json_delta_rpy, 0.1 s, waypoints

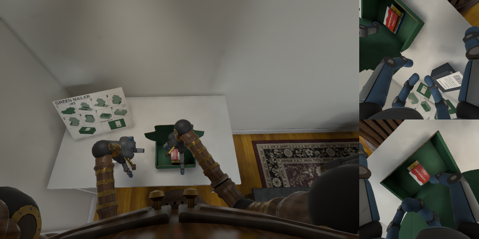R 448 -15 144, 2 8 -100, 100 9 3, 105, tips 0 -150 154, 50 0 179, 0 -25 113, -50 0 179. L 433 236 194, 30 -21 -93, -94 10 -33, 131, tips 0 138 163, 35 0 179, 0 -13 166, -35 0 179. Base. Camera 98 -2 1140, 48 -3 -88, -6 -100 0

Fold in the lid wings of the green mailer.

{"right": {"position": {"x": 12.2, "y": -73.0, "z": 70.7}, "rotation": {"roll": 14.5, "pitch": -7.0, "yaw": 18.8}, "grip": 0.52, "thumb": {"thumb_x": 0.0, "thumb_y": 0.8, "thumb_z": -0.5}, "index": {"index_x": 0.1, "index_y": 0.0, "index_z": 0.0}, "middle": {"middle_x": 0.0, "middle_y": 0.0, "middle_z": -0.2}, "ring": {"ring_x": -0.1, "ring_y": 0.0, "ring_z": -0.1}}, "left": {"position": {"x": 23.3, "y": -35.0, "z": 42.9}, "rotation": {"roll": -8.5, "pitch": 2.5, "yaw": -21.2}, "grip": 0.83, "thumb": {"thumb_x": 0.0, "thumb_y": 0.1, "thumb_z": -0.1}, "index": {"index_x": -0.3, "index_y": 0.0, "index_z": -0.1}, "middle": {"middle_x": 0.0, "middle_y": -33.5, "middle_z": 14.8}, "ring": {"ring_x": -0.4, "ring_y": 0.0, "ring_z": 0.0}}, "base": {"forward": 0.2, "left": 0.2, "turn_left": 0.0}}
